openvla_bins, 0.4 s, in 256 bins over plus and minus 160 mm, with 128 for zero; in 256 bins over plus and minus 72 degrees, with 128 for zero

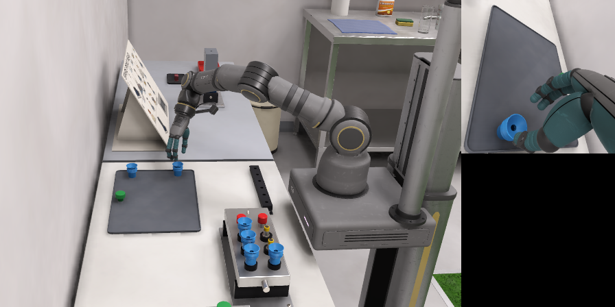R -156 0 1617, -5 90 44, -45 38 -81, 41, tips 13 12 105, 20 66 105, 5 66 106. Base. Camera 812, 5 -89 -45

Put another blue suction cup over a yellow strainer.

128 129 129 128 128 129 132 128 128 128 128 128 128 128 128 128 128 128 128
